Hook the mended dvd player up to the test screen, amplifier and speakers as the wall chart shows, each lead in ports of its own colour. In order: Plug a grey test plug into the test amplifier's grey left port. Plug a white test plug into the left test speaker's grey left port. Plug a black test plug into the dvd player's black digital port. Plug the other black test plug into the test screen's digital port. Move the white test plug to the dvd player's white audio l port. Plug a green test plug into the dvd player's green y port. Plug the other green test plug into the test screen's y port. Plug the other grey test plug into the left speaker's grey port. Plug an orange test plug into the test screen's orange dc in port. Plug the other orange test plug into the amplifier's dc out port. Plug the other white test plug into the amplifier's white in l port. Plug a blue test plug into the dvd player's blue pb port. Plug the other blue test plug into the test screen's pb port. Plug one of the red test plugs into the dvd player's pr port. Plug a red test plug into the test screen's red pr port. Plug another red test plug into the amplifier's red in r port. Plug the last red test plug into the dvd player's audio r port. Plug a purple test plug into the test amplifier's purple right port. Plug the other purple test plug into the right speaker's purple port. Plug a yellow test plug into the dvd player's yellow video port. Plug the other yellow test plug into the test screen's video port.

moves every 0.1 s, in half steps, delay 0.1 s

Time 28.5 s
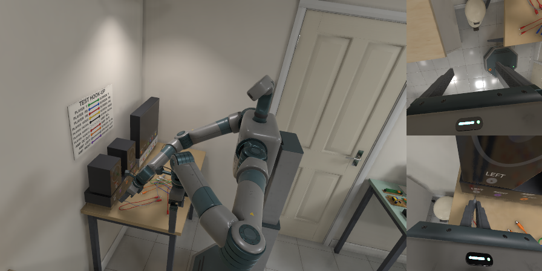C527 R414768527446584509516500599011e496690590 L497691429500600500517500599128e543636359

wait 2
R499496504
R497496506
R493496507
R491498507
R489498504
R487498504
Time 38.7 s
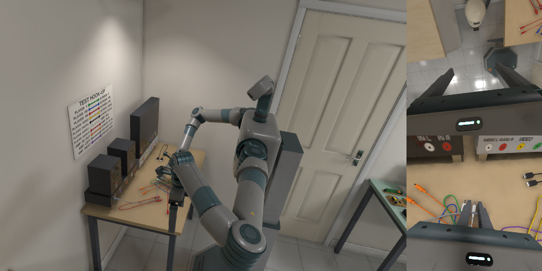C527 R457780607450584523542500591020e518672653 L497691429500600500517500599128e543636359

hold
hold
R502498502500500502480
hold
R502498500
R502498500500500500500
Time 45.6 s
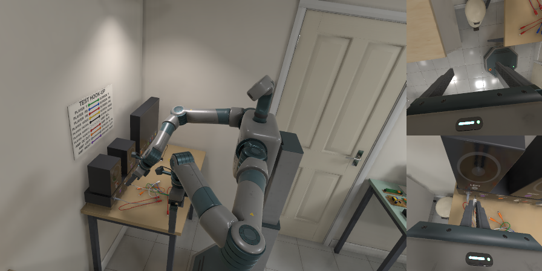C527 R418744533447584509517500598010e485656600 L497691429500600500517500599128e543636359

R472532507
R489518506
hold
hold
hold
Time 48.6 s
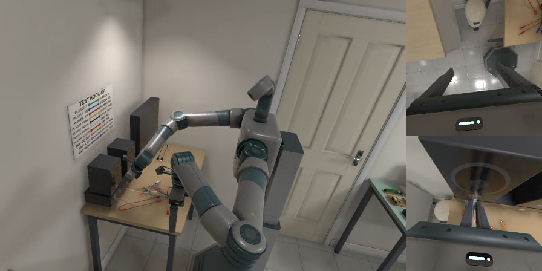C527 R409748534447584509517500599010e485660596 L497691429500600500517500599128e543636359

R479496506
R479496506
R502498502500500502500
R502498502501500504500
hold
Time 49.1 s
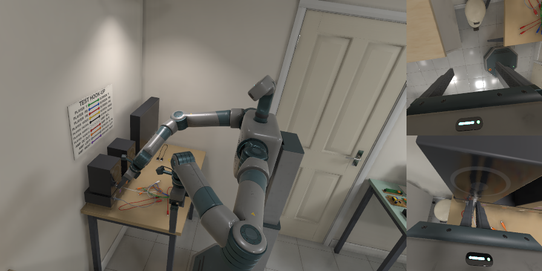C527 R409749535447585509517500598010e485660596 L497691429500600500517500599128e543636359

hold
hold
R500496502
R500496502500500502500
hold
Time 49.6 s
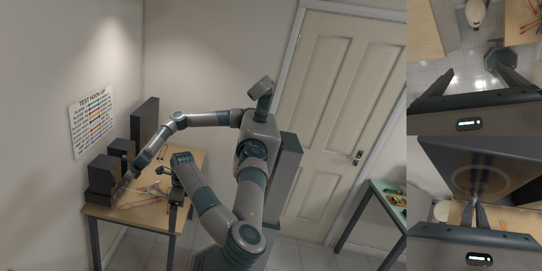C527 R409749535447584510517500599010e485660596 L497691429500600500517500599128e543636359

R502496502
hold
hold
hold
R502496502500500502520
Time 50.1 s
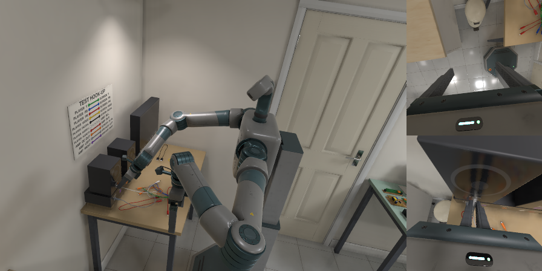C527 R409749535447584509517500598010e485660596 L497691429500600500517500599128e543636359

hold
R502496502
hold
hold
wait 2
R510486500
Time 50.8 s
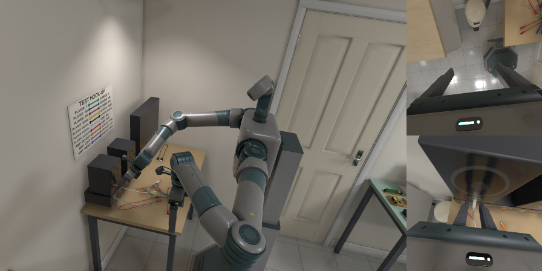C527 R408748535446584509517500598030e485660596 L497691429500600500517500599128e543636359

R523472498
R544450504500498500500
R565436513500494500500
R583446545500486498500e513454588
R598472580500476498500e529462623
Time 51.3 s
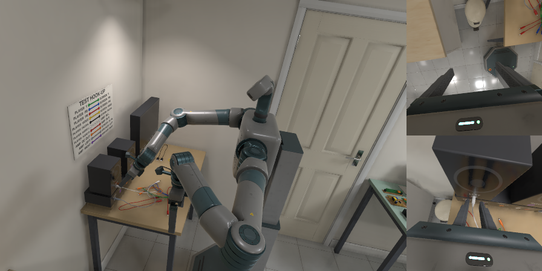C527 R415740535445583508515500599030e486654605 L497691429500600500517500599128e543636359

R602498611501470496500e549474651
R604516626499466496500e565486660
R599520633499464494500e578486658
R594522634499464494500e590482656
R590522638501462494500e600480647
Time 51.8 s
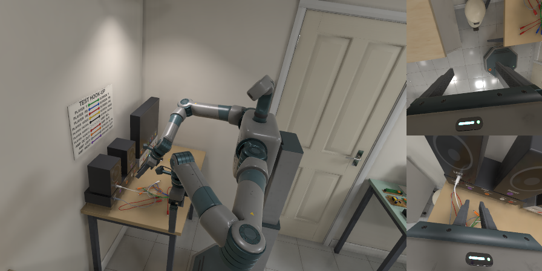C527 R435741559447584496493500600030e499649638 L497691430500600500517500599128e543636359

R585520641501462496500e610476639
R576516645501462496500e617468630
R568514648501462496500e627474622
R559512652501460496500
R548508655501460496500
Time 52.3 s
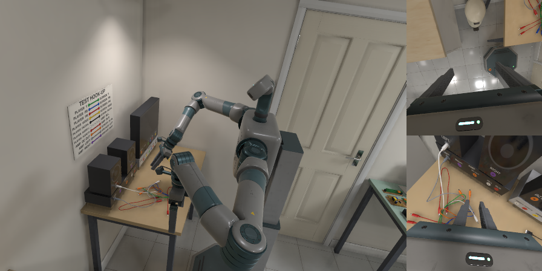C527 R450745589452586483466500594030e523644666 L497691429500600500517500599128e544635359

R536506642501464496500
R527506625501468496500e546428528 Le494502501
R519508609501472496500
R513508600502476498500e508440501
R510508591502478498500e519482509
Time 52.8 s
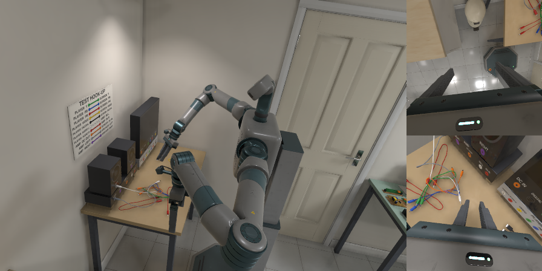C527 R457747616460587472444501583030e535631674 L497691430500600500517500599128e543636359

R509510585502480498500e543520524
R511512579502480498500e557554532
R513518588500478500500e567580532
R514524606502472498500e570590529
R514532626502468498500e550586517
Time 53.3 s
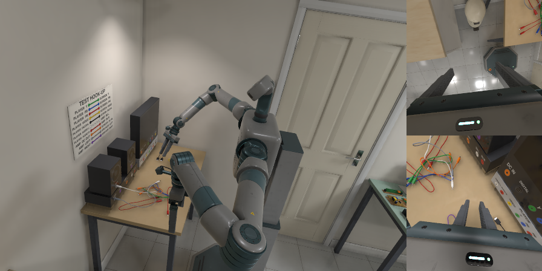C527 R458750634465588468432500574030e546641680 L497691429500600500517500599128e543636359

R512540640502464498500e524574502
R509544646502464498500
R507548645502464500500
R507552631502466500500
R507558609502472500500
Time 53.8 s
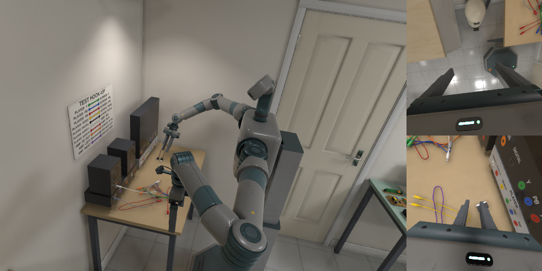C527 R459759664476589461416501554030e546656678 L497691430500600500517500599128e543635359

R507560578504480501500
R504556545504488501500
R503544519
hold
R502510500
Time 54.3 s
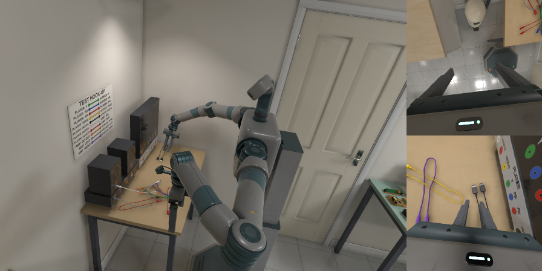C527 R460770677481589459410501544030e539667671 L497691430500600500517500599128e543635359

hold
hold
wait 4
R502498498
hold
hold
